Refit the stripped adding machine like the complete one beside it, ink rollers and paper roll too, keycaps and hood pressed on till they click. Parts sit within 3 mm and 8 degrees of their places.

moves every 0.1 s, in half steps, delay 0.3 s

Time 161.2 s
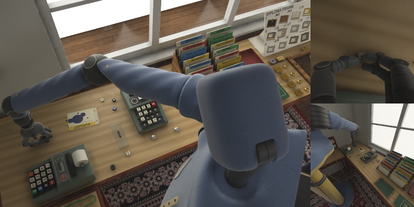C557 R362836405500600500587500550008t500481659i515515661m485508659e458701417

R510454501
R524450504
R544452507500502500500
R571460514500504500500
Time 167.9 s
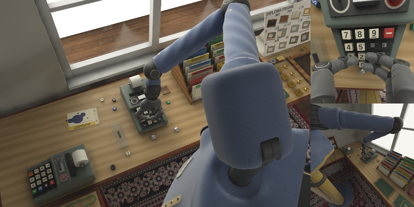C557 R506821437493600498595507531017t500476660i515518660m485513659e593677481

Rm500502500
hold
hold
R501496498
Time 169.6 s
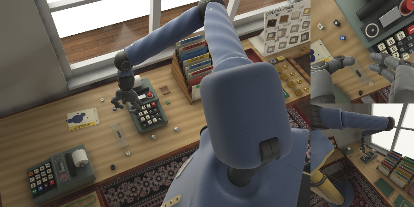C557 R468811448497600501592503461035t500470659i515528660m485527660e563680482

R408544570499560497500
R416552570500556500500
R429552564502550501500
R448550552502540501500e446528479
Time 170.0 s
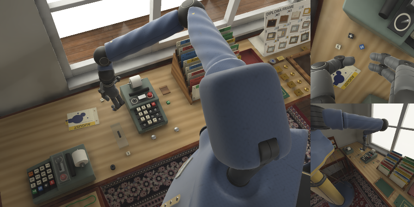C557 R449818460500600500569500428035t500470659i515528660m485527660e544686479

R465538539502526501500
R481526523502516501500
R492516510
hold
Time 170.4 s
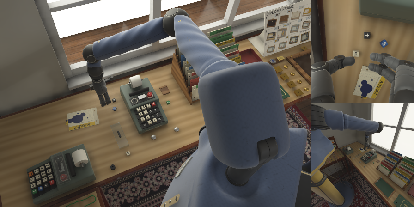C557 R437828472501600499544499410035t500470659i515528660m485527660e532692474

R503502499
hold
hold
hold
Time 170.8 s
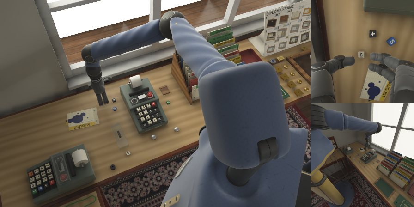C557 R436830473501600500542499409035t500470659i515528660m485527660e531694474

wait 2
R499512497t500506500i500495500m500495500
R497526497500502500500
R497530497i500495500m500495500
R497522497t500503500i500495500m500495500
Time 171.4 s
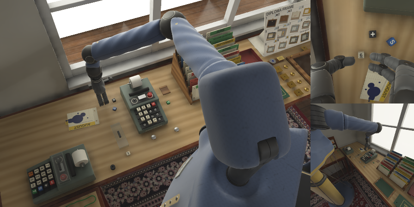C557 R436831474500600500542500409033t500472659i515527660m485527660e531694473

R499512496i500495500m500495500
Rt500503500i500495500m500495500
R503500499t500503500i500495500m500495500
Rt500504500i500495500m500495500
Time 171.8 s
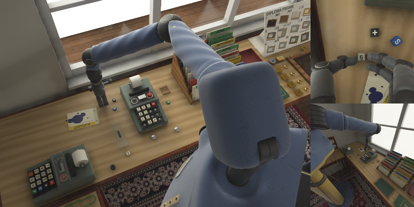C557 R435836473501600500541499409021t500477659i515520660m485520660e529697472

Rt500504500i500495500m500495500
Rt500504500i500495500m500495500
Rt500499500i500499500m500495500
Rt500499499m500495500
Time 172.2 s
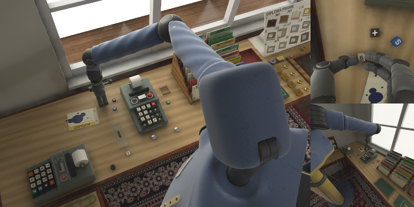C557 R435836473500600500541500409011t500481659i515515660m485514660e529697472

Rt500502499i500498499m500500499
Rt500504498i500497498m500500499
Rt500505498i500496498m500500499
Rt500505498i500495498m500499499
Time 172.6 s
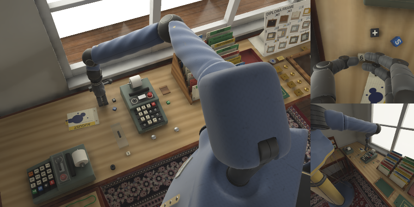C557 R435836473500600500541500409009t500481659i515514661m485509659e529697472

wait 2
R501484498m500499500
R503466497502498501500
R511442493501494503500
R523426489500488500500
R548418483500474500500
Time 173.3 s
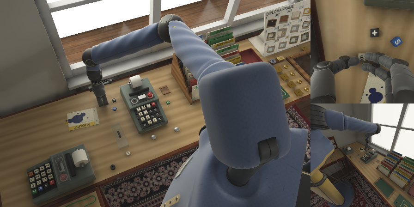C557 R435833473500600500541500409008t500482659i515515661m485508659e530695473

R571422472502460501500
R597426466502448501500e593440530
R614434459502438501500
R626444455502430501500
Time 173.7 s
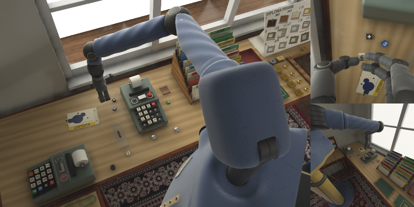C557 R445817470499600501557502418008t500482659i515515661m485508659e543686479

R629456452499428502500
R632470450499426502500
R632484450499426502500
R627500451499430502500
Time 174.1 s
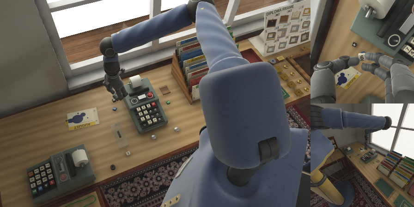C557 R466805462497600503585504448008t500482659i515515661m485508659e568676483

R620512455497434501500e610476488
R604528462497442501500e587480486
R585538468497452501500
R558544478500468500500
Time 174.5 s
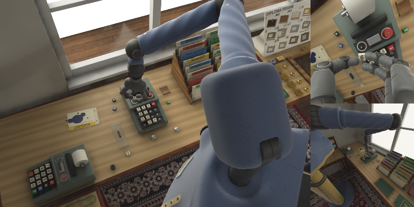C557 R493803453494600501600506498008t500482659i515515661m485508659e593671481

R535544485500480500500
R517534493
R508522496
R503510497
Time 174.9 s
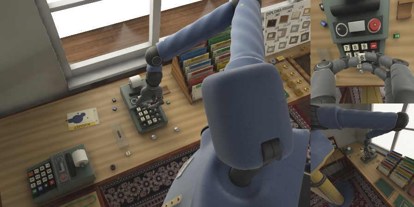C557 R509811447493600499596507528008t500482659i515515661m485508659e601671480

R501504496
hold
hold
hold
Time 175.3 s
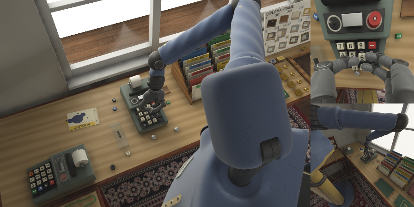C557 R510815447493600498595507530008t500482659i515515661m485508659e601672480

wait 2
R501502498
R499504497
R499508497
R498510499
R500512500
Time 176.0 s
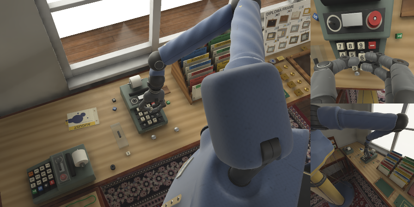C557 R510815447493600498595507530008t500482659i515515661m485508659e601672480

R501512498
R501510496
R499508496
R501506496
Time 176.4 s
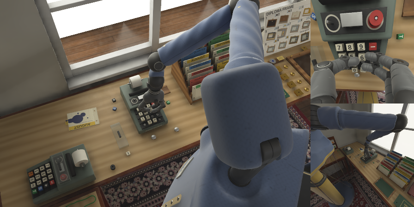C557 R510818447493600498595507530008t500482659i515515661m485508659e600673480

Ri500494496
hold
hold
hold
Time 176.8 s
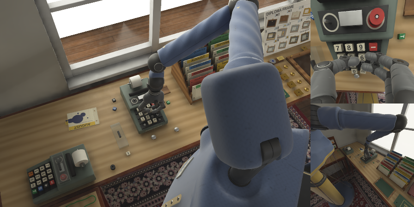C557 R510819447493600498595507530008t500482659i515515661m485508659e600673480

hold
hold
Rt500502499i500497499
Rt500500499i500499500
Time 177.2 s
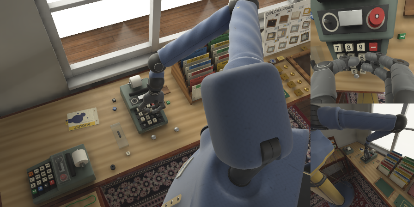C557 R510819447493600498595507530008t500482659i515515661m485508659e600673480

Rt500498500i500502500m500502500
Rt500497500i500503500m500503500
Rt500494500i500506499m500509500
Rt500488501i500512500m500517501
Rt500492500i500510500m500515501
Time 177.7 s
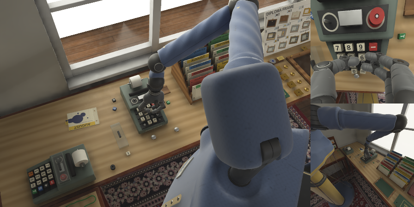C557 R510819447493600498595507530011t500480659i515516661m485510659e600673480

Rm500510501
hold
hold
Rm500501500
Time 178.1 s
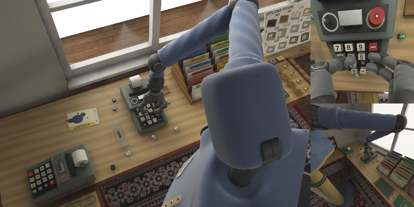C557 R510819447493600498595507530033t500470659i515527661m485526660e600673480

hold
R499496497
R499484497501500498500
R501468498
R501452498501500496500
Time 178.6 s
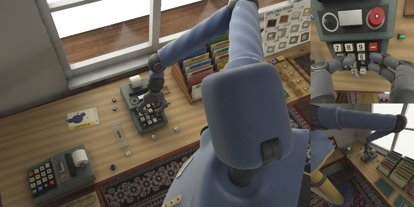C557 R510819447493600498595507530035t500470659i515528661m485527660e600673480

R501440498502500494500
R499432497503500492500
R500432500
R498432499502500494500
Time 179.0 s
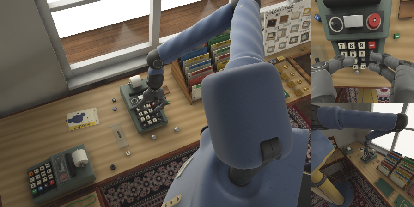C557 R510809447495600499595505530035t500470659i515528661m485527660e601671480

R501436498
R499440497
R501450498
R501460498501500498500
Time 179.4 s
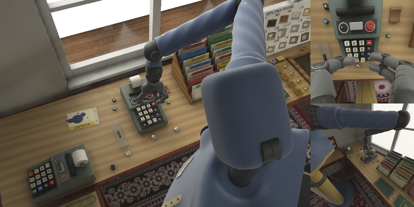C557 R510793447499600500595501530035t500470659i515528661m485527660e603667480

R501472496
R499482497
Re500488500
R501498496
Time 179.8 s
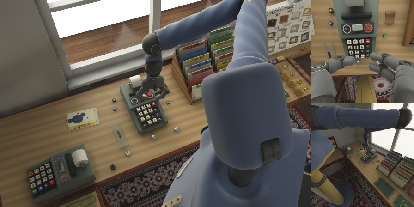C557 R510786447499600500595501530035t500470659i515528661m485527660e605665479

hold
hold
hold
hold
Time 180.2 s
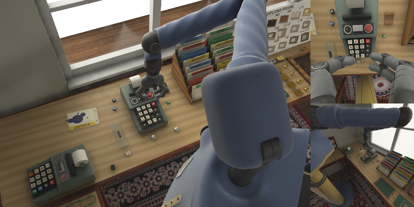C557 R510785447500600500595500530035t500470659i515528661m485527660e605664479

B499497499
B496491496
B493485492
B490479489
B487473487
R503500499500500500500 B485468485
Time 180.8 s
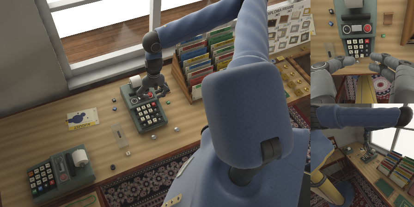C557 R512785448500600500596500530035t500470659i515528661m485527660e610664481

B483465482
B482462480
B481460480
R499500496 B480459480
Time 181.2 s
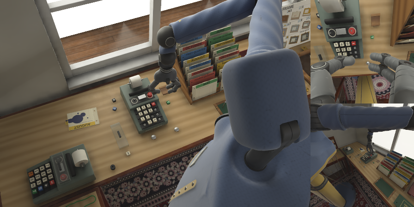C557 R530785459500600500597500525035t500470659i515528661m485527660e630664487

B480459479
B481460480
B483463481
B484467483
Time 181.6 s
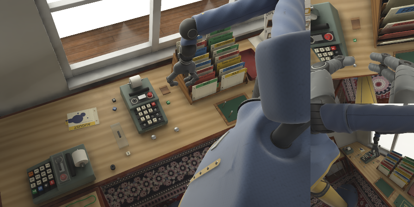C557 R555785472500600500598500520035t500470659i515528661m485527660e657664495

B486471485
B488476488
B491481491
B494487494
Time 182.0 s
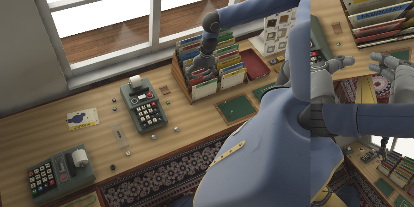C557 R579785482500600500599500514035t500470659i515528661m485527660e679664500

hold
hold
hold
hold
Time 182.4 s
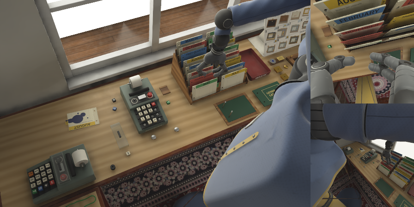C557 R590785487500600500599500512035t500470659i515528661m485527660e688664501

hold
hold
hold
hold
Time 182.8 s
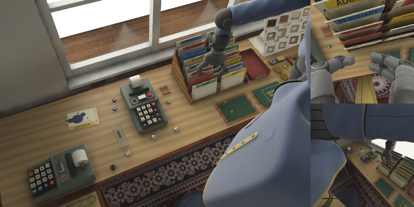C557 R589785486500600500599500512035t500470659i515528661m485527660e689664501

hold
E505500
E526502
E557504
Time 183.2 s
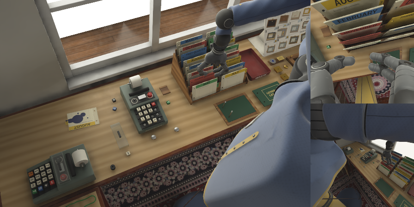C557 R589785486500600500599500512035t500470659i515528661m485527660e689664501

E587506
E600507
E590507
E561505
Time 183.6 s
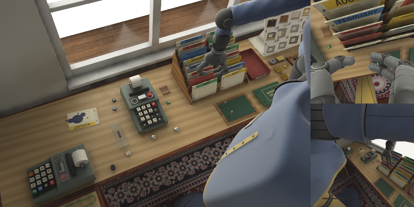C557 R589785486500600500599500512035t500470659i515528661m485527660e689664501

hold
hold
hold
hold
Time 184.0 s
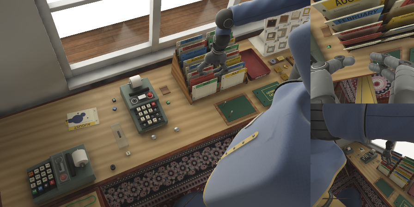C557 R589785486500600500599500512035t500470659i515528661m485527660e689664501

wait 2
R503496502
R506490512
R508480532498498499500
R514472551497494500500
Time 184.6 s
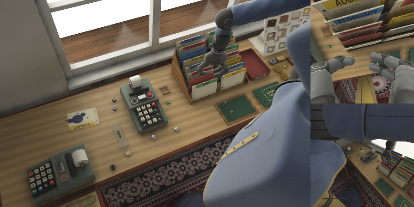C557 R589785486500600500599500512035t500470659i515528661m485527660e689664501

R520466576497494500500
R525462595496492499500
R525460608497492498500
R526462616497492498500
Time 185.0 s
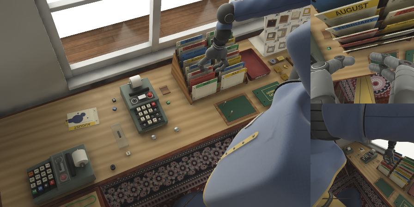C557 R592780495500600498599501515035t500470659i515528661m485527660e694661498

R528468618497490498500
R531474617497490498500
R528480618497490498500
R529488619497490498500
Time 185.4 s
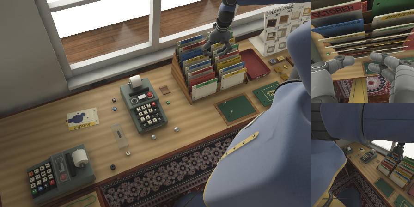C557 R598772519501600495598500521035t500470659i515528661m485527660e697660497

R529494619498490499500
R529498616500490497500
R528502610498492496500e444488527
R524504602498492496500e434480530
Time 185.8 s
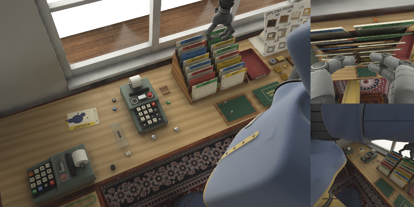C557 R604768545502600491596501528035t500470659i515528661m485527660e692660500

R522502593500492497500e435482528
R518502575500494497500e440492522
R513504543e460494512
R507504518e476494512
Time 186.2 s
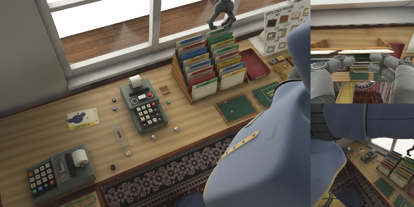C557 R609769567503599488594501534035t500470659i515528661m485527660e680658505

R502500504504498498500
R501498498
hold
hold
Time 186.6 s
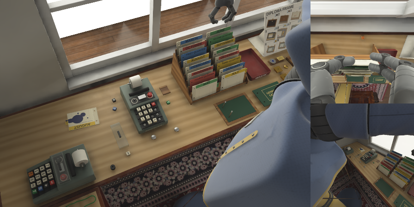C557 R612769576504599487593500536035t500470659i515528661m485527660e676657506

hold
hold
hold
hold
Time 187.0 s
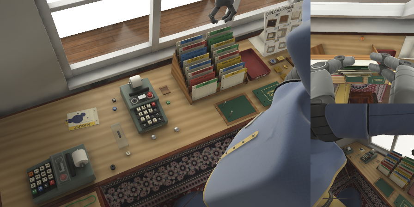C557 R612769576505599488593500536035t500470659i515528661m485527660e676657506

hold
R501498496
R504498495
hold
R501500496
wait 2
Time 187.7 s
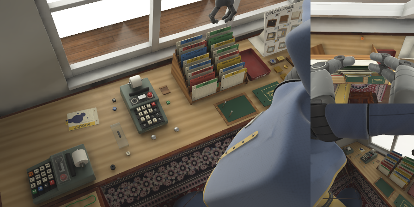C557 R612769576505599488593500536035t500470659i515528661m485527660e677657506

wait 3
R501510496
R501526496
R500550497
R498572499e470508510
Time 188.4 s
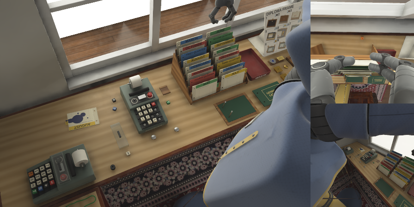C557 R612771576505599488593500536035t500470659i515528661m485527660e676657506

R500594497e463514512
R500606497e459524514
R501620496
R500622497500500503500
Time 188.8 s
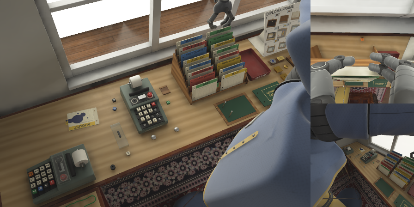C557 R612784576505599488593500536035t500470659i515528661m485527660e671659508

R500620497
R501614498
R501602496
R501584496
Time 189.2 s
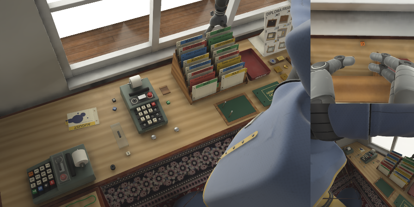C557 R611810576505599487593500536035t500470659i515528661m485527660e662668510

R501560496
R502536497
R500516497
hold
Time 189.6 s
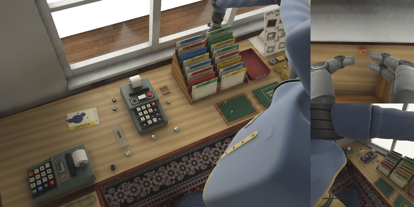C557 R612828576505599487593500536035t500470659i515528661m485527660e654678511

hold
hold
hold
hold
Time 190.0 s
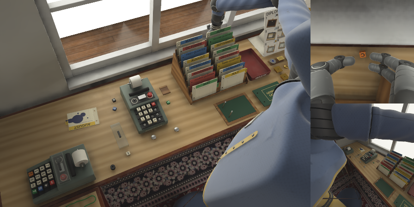C557 R612830576504599488593500536035t500470659i515528661m485527660e654679511

hold
R501504498
R501510498
R501516498
R501520498
R501522498
R500520497
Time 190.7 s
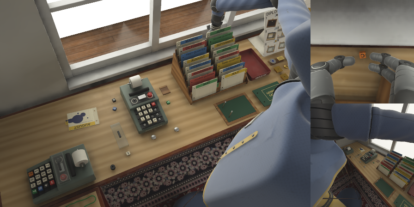C557 R611832577504599488593500536035t500470659i515528661m485527660e652680511

R500514497
hold
R502502497
hold
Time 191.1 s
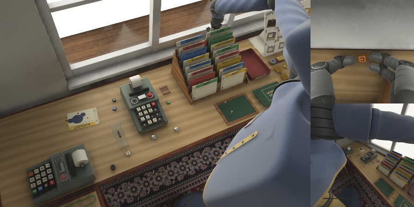C557 R611836577504599488593500536035t500470659i515528661m485527660e650683510

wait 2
Rt500506499i500494499m500495500
hold
Rt500505500i500494500
Ri500495500m500495500
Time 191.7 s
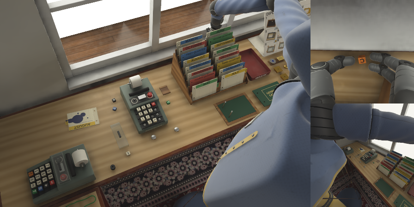C557 R612837577504599488593500536035t500470659i515528661m485527660e650683510

Rt500502500i500495500
Rt500503500i500495500m500495500
Rt500504500i500495500m500495500
Rt500504500i500495500m500495500
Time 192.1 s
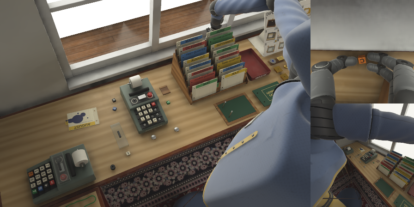C557 R612837577504599488593500536022t500476659i515520660m485521660e650683510

Rt500504500i500495500m500495500
Rt500499500i500500499m500495501
Ri500501499m500495500
Rm500495500
